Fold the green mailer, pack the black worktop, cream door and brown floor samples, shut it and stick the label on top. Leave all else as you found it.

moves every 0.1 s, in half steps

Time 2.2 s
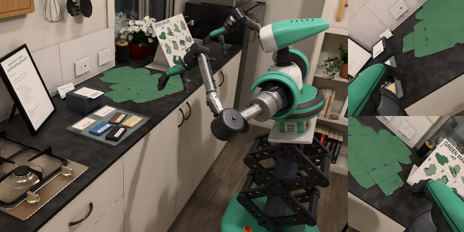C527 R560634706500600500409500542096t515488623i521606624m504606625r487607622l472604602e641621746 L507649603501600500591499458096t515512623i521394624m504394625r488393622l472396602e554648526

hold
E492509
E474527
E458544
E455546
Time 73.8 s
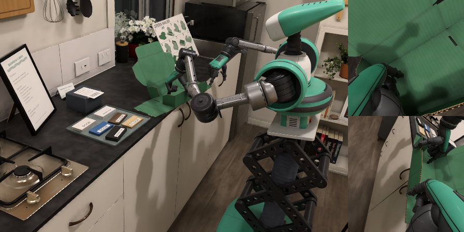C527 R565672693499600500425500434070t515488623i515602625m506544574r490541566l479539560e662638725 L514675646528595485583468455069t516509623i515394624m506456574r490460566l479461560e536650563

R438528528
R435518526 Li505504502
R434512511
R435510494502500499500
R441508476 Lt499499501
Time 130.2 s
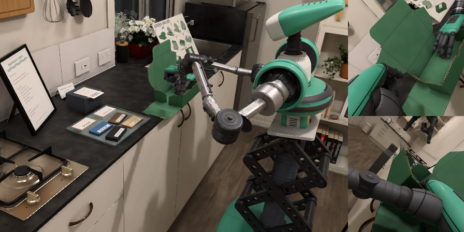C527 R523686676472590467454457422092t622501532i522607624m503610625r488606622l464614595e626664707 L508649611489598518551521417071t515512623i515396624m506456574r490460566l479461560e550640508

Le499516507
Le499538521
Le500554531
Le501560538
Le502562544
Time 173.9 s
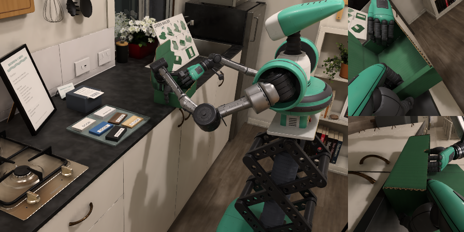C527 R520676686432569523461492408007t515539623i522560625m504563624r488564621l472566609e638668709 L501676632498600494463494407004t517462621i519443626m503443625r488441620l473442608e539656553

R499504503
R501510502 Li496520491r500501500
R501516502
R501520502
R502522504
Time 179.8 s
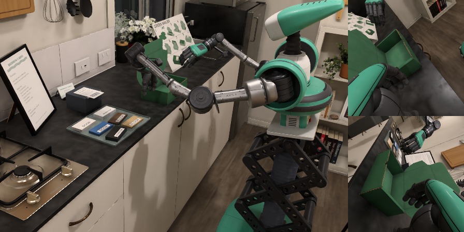C527 R526653700443582504447467422051t515514624i521580626m504580625r488581621l473583609e636661713 L478655608497600497456496410052t515487624i521420625m504420626r487419622l473417609e532637551

R558502536463502489500 L485506394e507496429
R557502534463502489500 L483506394502496499500e510492435
R556504537462502487500 L483508394502496499500e510488435
R556502537462502487500 L483506394502496499500
R555504535465502488500 L484506396501496497500
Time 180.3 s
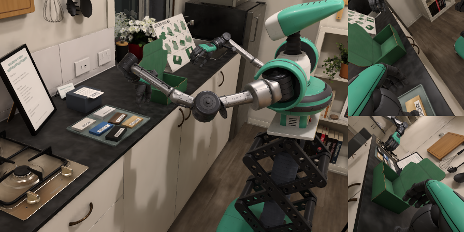C527 R541654709451584477441449437051t515514624i521580626m504580625r488581621l473583609e647663714 L474657580498600499459498409052t515487624i521420625m504420626r487419622l473417609e535635533

R548502530469502491500 L484504396501496497500
R541502524473502491500 L485506398502496499500
R525502514484500495500 L486506409
L488504426500498500500
L492502457
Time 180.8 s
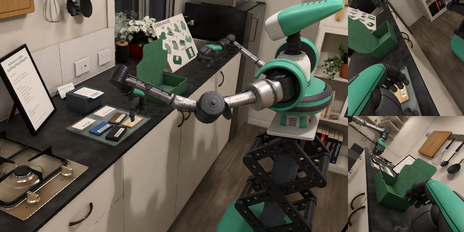C527 R550654713454581462438441448051t515514624i521580626m504580625r488581621l473583609e652665713 L470659555499600501462500408052t515487624i521420625m504420626r487419622l473417609e536632527

hold
R501500502
L501498502
hold
hold
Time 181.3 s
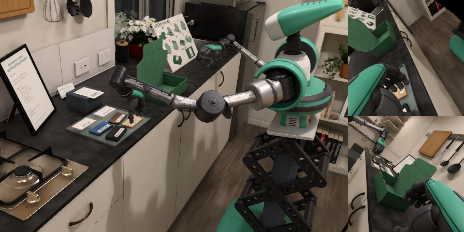C527 R550654713455581462438441448051t515514624i521580626m504580625r488581621l473583609e652664713 L470659554499600500462500408052t515487624i521420625m504420626r487419622l473417609e536631527

L502498499
R503498496 L505496497
hold
R502498499
hold
hold
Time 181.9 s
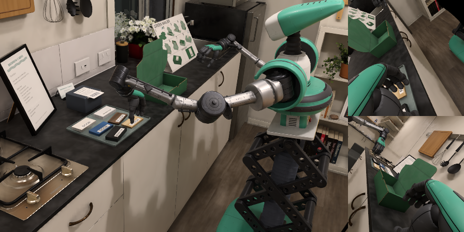C527 R550653713455581462438441448051t515514624i521580626m504580625r488581621l473583609e652664713 L471658553499600500462500408052t515487624i521420625m504420626r487419622l473417609e537632526

hold
B504501500
B512503500
B521505501
B527507501
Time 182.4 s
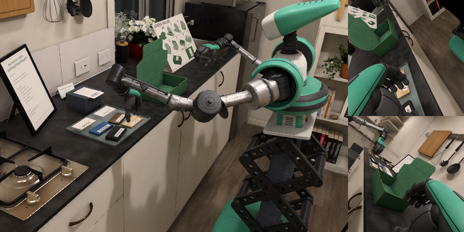C527 R545653714454581462438441448051t515514624i521580626m504580625r488581621l473583609e647664714 L465658554499600500462500408052t515487624i521420625m504420626r487419622l473417609e532632527

B530507501
B529507500
B523506501
L504496498500500500500 B514504500
hold
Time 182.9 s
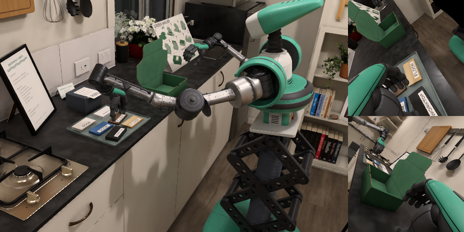C527 R532654716455581462438441448051t515514624i521580626m504580625r488581621l473583609e634664717 L453659556500600500462500407052t515487624i521420625m504420626r487419622l473417609e519632529

L508494498
hold
hold
hold
hold
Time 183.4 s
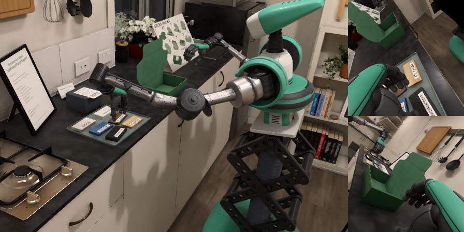C527 R532654716455581462438441448051t515514624i521580626m504580625r488581621l473583609e634664717 L453658556500600500462500407052t515487624i521420625m504420626r487419622l473417609e519632529

R502498499
hold
hold
hold
L496518496500494500500t500501500i500499500m500499499r500499500l500499500
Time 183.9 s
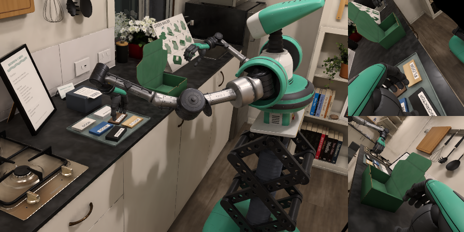C527 R533653716455581462438441448051t515514624i521580626m504580625r488581621l473583609e634664717 L453658556500600500462500407052t515487624i521420625m504420626r487419622l473417609e519632529

L491538491500488500500t500507500i500493500m500493499r500493500l500493500
L490552489500486500500t500512500i500488500m500488500r500488500l500489498
L491554491500486500500t500517500i500486500m500484500r500484500l500487496
L495550494t500516500i500484500m500483500r500482500l500488495
L498540496500496500500t500515499m500486500r500489500
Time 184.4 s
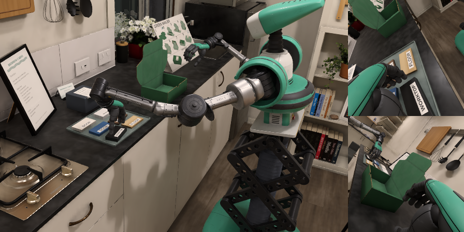C527 R533653716455581462438441448051t515514624i521580626m504580625r488581621l473583609e634664717 L451670554500600500472500404086t515504624i521403626m504403625r487402622l473403606e521636527

L500522500m500491500r500493500l499493496
L500508500i500497499r500496500l499495497
Li500497499
hold
hold
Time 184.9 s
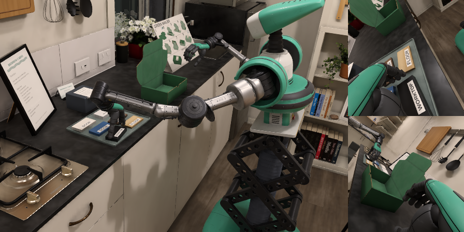C527 R533653716455581462438441448051t515514624i521580626m504580625r488581621l473583609e634664717 L451673554500600500472500404096t515512623i521395624m504394625r487393622l473399604e522638527

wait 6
L500502500
L500506500
L500510500
L500512500
L500512500
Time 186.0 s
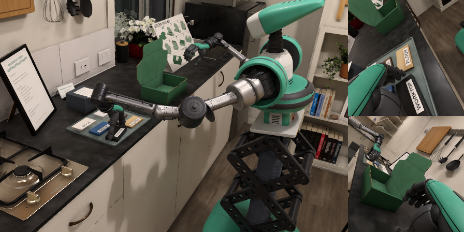C527 R533653716455581462438441448051t515514624i521580626m504580625r488581621l473583609e634664717 L451675554500600500472500404096t515512623i521394624m504394625r487393622l472398604e522638527

L500510500
L500510500
L500510500
L500512500
L502512499
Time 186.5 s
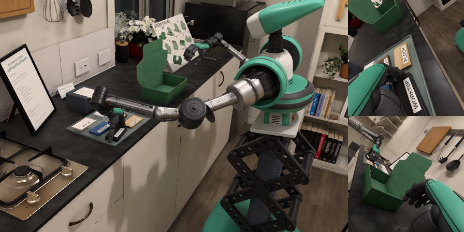C527 R533653716455581462438441448051t515514624i521580626m504580625r488581621l473583609e634664717 L451678554500600500472500404096t515512623i521394624m504394625r487393622l472398603e522639528

L500498500
L500498500
hold
hold
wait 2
Lt500491501i500504501m500505500r500504500l500504502
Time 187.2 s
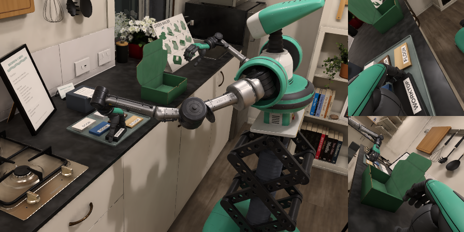C527 R533653716455581462438441448051t515514624i521580626m504580625r488581621l473583609e634664717 L451678554500600500472500404096t515512623i521394624m504394625r487393622l472397603e522639528

Lt500485501i500509501m500510500r500509500l500509504
Lt500491501i500512501m500513500r500511500l500506503
Lt500497501i500503501m500501501r500506500l499500500
Lt499490502i500504502m500501501r500501500
L500502500t499479502i500506502m500501501r500501500
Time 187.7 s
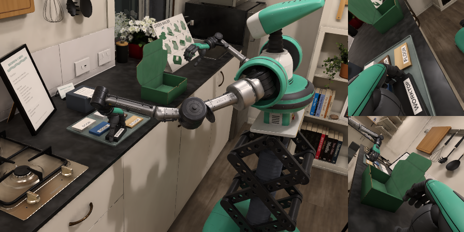C527 R533653716455581462438441448051t515514624i521580626m504580625r488581621l473583609e634664717 L451678554500600500472500404093t516508624i521399625m504400625r487401622l473406607e522639528

Lt499474502i500510502m500503500l500498499
Lt500477501i499512502m500504500r501503501
Lm500505501r501504501
hold
Lt500479502
hold
L500504500
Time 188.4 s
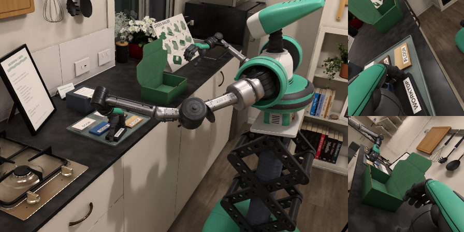C527 R533653716455581462438441448051t515514624i521580626m504580625r488581621l473583609e634664717 L451678554500600501472501404091t515505624i521399625m504399625r487399621l473406607e522639528

hold
hold
L500472500
L502442504
L505420515500502500500
L514420529
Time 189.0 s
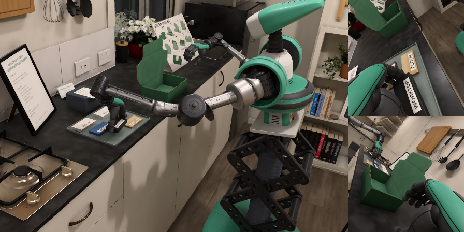C527 R532653716455581462438441448051t515514624i521580626m504580625r488581621l473583609e634664717 L452666556500600500472500404091t515505624i521399625m504399626r487399622l473405607e521636528

L524436557500506500500
L534460582500508500500
L539480597500508500500
L541486600500508500500
L542486600500508500500e495514518
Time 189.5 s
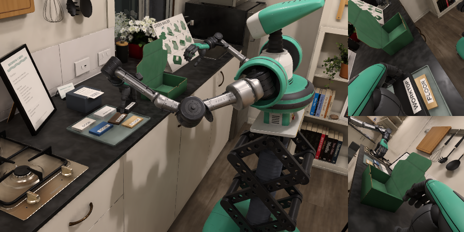C527 R532653716455581462438441448051t515514624i521580626m504580625r488581621l473583609e634664717 L461658578500600499465499406091t515505624i521399625m504399626r487399622l473405607e521639530

L542486600502508499500
L542486600502508499500
L541488600502510499500
L541486600500510500500
L542488600500508500500
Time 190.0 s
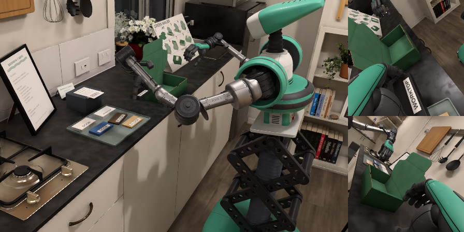C527 R532653716455581462438441448051t515514624i521580626m504580625r488581621l473583609e634664717 L471655602500600499458499409091t515505624i521399625m504399626r487399622l473405607e518642539

L542490600502506499500
L544492599502504499500
L543496597
L546500598501502502500e494502547
L546500598t499478501i501511502m500505500r500504501
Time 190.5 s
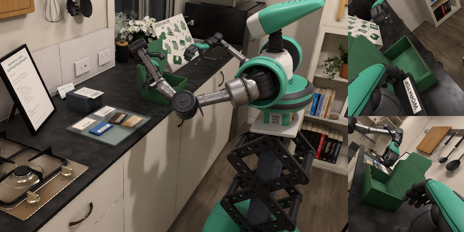C527 R532654716455581462438441448051t515514624i521580626m504580625r488581621l473583609e634665717 L483654630500600499455499411091t515504624i521399625m504399626r487399622l473405607e516643553

L548500597
L548502597502500499500
L546502598
L544506594
L543514588
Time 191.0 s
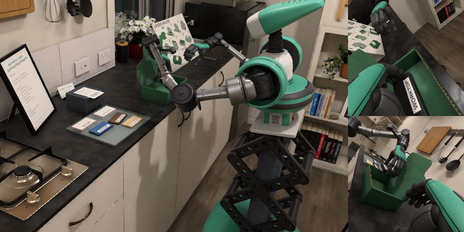C527 R533653716455581462438441448051t515514624i521580626m504580625r488581621l473583609e634665717 L495655656500600499455499411091t515504624i522399625m504398625r487398622l473405607e517643569

L532534565
L518554536
L506566513
L501568502
L499564498
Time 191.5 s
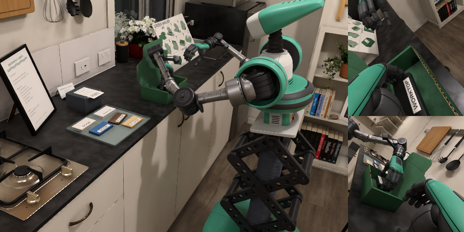C527 R532653716455581462438441448051t515514624i521580626m504580625r488581621l473583609e634665717 L499670663500600500455500411091t515504624i522399625m504398625r487398622l473405607e520649573

L502558499
L502536499
hold
Lt500479501
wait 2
L500504500
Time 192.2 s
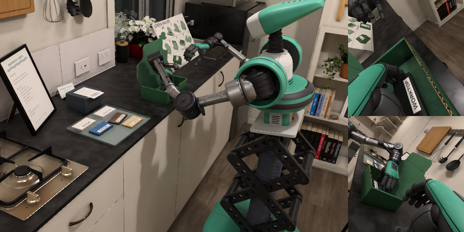C527 R533653716455581462438441448051t515514624i521580626m504580625r488581621l473583609e634665717 L499676663500600500455500411091t515504624i522399625m504398625r487398622l473405607e521653572

L500508500
L500512500
L500510500
L502510499
L502512499
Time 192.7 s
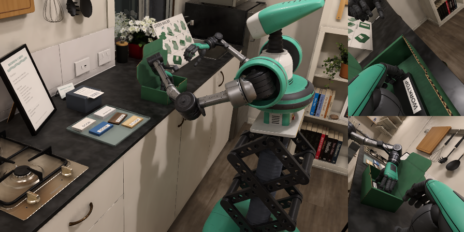C527 R533653716455581462438441448051t515514624i521580626m504580625r488581621l473583609e634665717 L499678663500600500455500411091t515504624i522399625m504399625r487398622l473405607e521654572

L500498500
Lt501479502i499511503
hold
hold
hold
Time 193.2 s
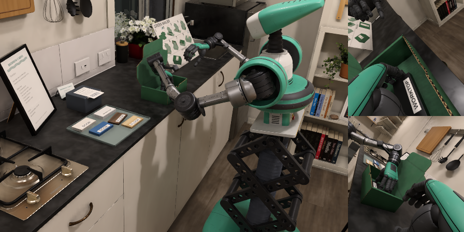C527 R533653716455581462438441448051t515514624i521580626m504580625r488581621l473583609e634665717 L499678663500600500455500411091t515504624i521398625m504399625r487399622l473405607e521654572

hold
Lt500483501i500510502m501504500r500503501
Lt500494501i500504501m500501500r500501500l500499500
Lt500501500i500499500m500499500r500499500
L502494499t500501500
L502468499t500501500i500499499m500498500r500498500l500498499
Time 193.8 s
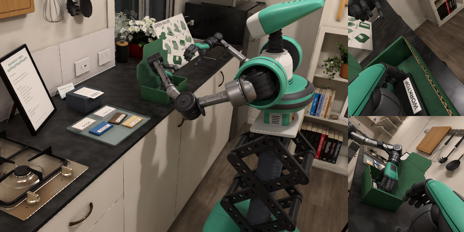C527 R533653716455581462438441448051t515514624i521580626m504580625r488581621l473583609e634665717 L499678663500600500455500411095t515507624i521396625m504398625r487398622l473404607e521654572

L500436500t500501500i500499499m500497500r500497500l500498499
L500412500t500505499i500497499m500496500r500496500l500495498
L496406493t500506499l499492496
L484418468i500496499
L469442437
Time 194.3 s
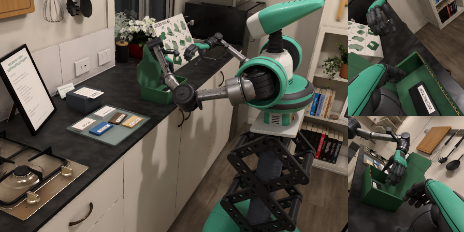C527 R533653716455581462438441448051t515514624i521580626m504580625r488581621l473583609e634665717 L498659662500600500455500411096t515512623i521394624m504394625r487393622l472398603e518645573

L459468413
L454486402
L453494400
L453494400
L453494400
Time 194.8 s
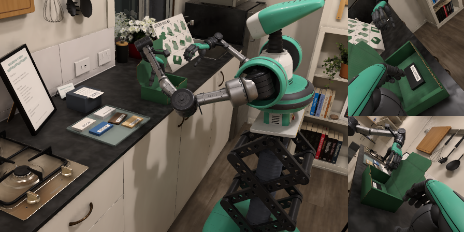C527 R533653716455581462438441448051t515514624i521580626m504580625r488581621l473583609e634665717 L486653636500600500455500411096t515513623i521394624m504393625r487393622l472395602e516645558

L451494401497496499500
L446496408498488501500e501488444
L443500416498478501500e503488447
L443502434500470500500e506492457
L447504450500464500500
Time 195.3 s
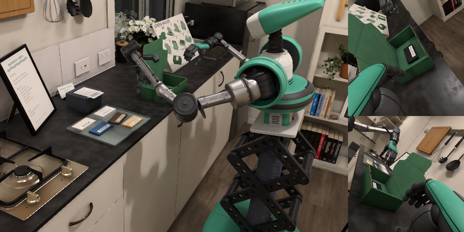C527 R533653716455581462438441448051t515514624i521580626m504580625r488581621l473583609e634665717 L472652614500600500468500405096t515513623i521394624m504393625r487393622l472395602e517642545

L449506460500462500500
L450506462498462501500
L449504460498462501500
L449504460500462500500
L449504460500462500500
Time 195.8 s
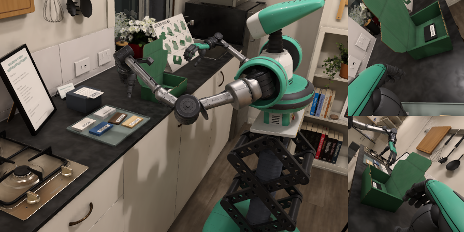C527 R533653716455581462438441448051t515514624i521580626m504580625r488581621l473583609e634665717 L458654603500600500502500400096t515513623i521394624m504393625r487393622l472395602e518642539

L449504460501462502500
L449504460499462503500
L449504460498462501500
L450504462500462500500
L449504460501462502500
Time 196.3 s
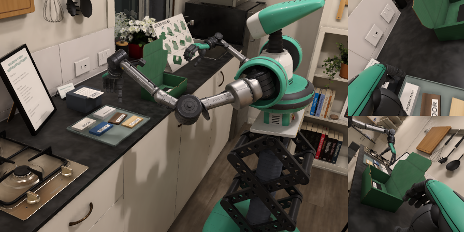C527 R533653716455581462438441448051t515514624i521580626m504580625r488581621l473583609e634665717 L445656593501600499536499407096t515513623i521394624m504393625r487393622l472395602e519640536

L449504460501462502500
L451504459501462502500
L452506461498462501500
L449506460498462501500
L448504463500462500500
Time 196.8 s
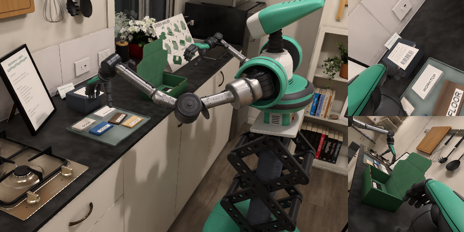C527 R533653716455581462438441448051t515514624i521580626m504580625r488581621l473583609e634665717 L432657583501600500566499425096t515513623i521394624m504393625r487393622l472395602e518638536

L450504462501462502500
L450504462499462503500
L452506461498462501500
L457504468498466501500
L464504473498472501500
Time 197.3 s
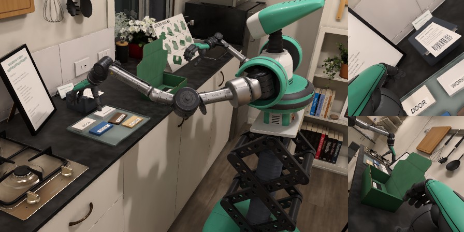C527 R533653716455581462438441448051t515514624i521580626m504580625r488581621l473583609e634665717 L419658573501600500587499451096t515513623i521394624m504393625r487393622l472395602e516634540

L480502486499484503500
hold
hold
L500498500
hold
hold
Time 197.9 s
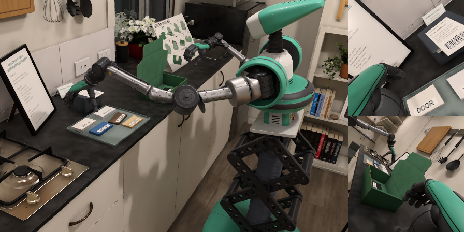C527 R533653716455581462438441448051t515514624i521580626m504580625r488581621l473583609e634665717 L416659571500600500591500458096t515513623i521394624m504393625r487393622l472395602e516633541

L502522504t500497501i500506501m500503500r500503500l500502501
L503544505t500491501i500512501m500509500r500508500l500506503
L501554506t500488501i500515501m500512500r500512500l500509505
L500548504500502500500t500489501i500512500m500512500r500511500
L501544502t499488500i500511500m500512500r500512500
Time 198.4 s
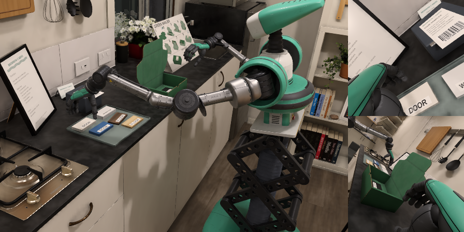C527 R533653716455581462438441448051t515514624i521580626m504580625r488581621l473583609e634665717 L416667572500600499590500457082t516503624i521408625m504403625r487403622l472402606e517638540

L502536499t499488500i500505500m500512500r500511500l501507503
L502522499t500496500i500504500m500505500r500505500l500510502
L500508500t500496500m500504500r500504500l500509502
Lt500497500i500503500m500501500
Lt501489500i500506500m500503500
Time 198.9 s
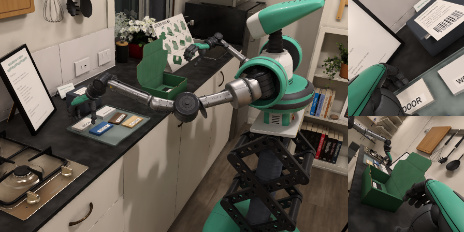C527 R533653716455581462438441448051t515514624i521580626m504580625r488581621l473583609e634665717 L416674572500600500590500457060t515491624i521417625m504416625r487415622l472414609e517640540

Lt500498500i501500500m500501500
Lt500501500i500499500
Li500497500
hold
hold
hold
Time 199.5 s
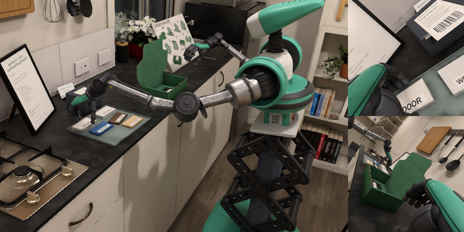C527 R533653716455581462438441448051t515514624i521580626m504580625r488581621l473583609e634665717 L416674572500600499590500457057t515489625i521417625m504417625r487416622l472414609e517640540

L500504500
L500508500
L500512500
L500512500
L500510500
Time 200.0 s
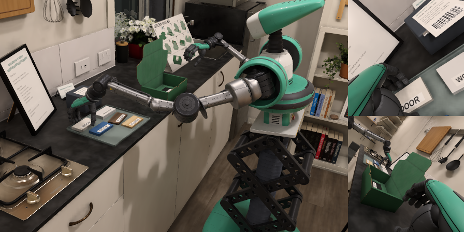C527 R533653716455581462438441448051t515514624i521580626m504580625r488581621l473583609e634665717 L416676572500600499590500457057t515489625i521417625m504417625r487416622l472414609e517641540

L502510499
L502512499
L500500500
hold
Li500498500
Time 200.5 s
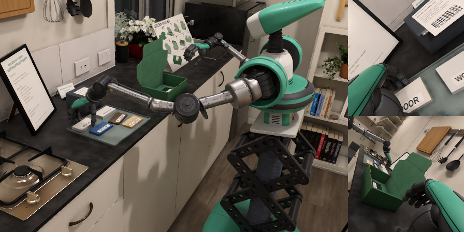C527 R533653716455581462438441448051t515514624i521580626m504580625r488581621l473583609e634665717 L416677572500600500590500457057t515489625i521418625m504417625r487416622l472414609e518641540

Li500499500
Li500498500
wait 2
L502500499
L504502498
L505502497
L505502497
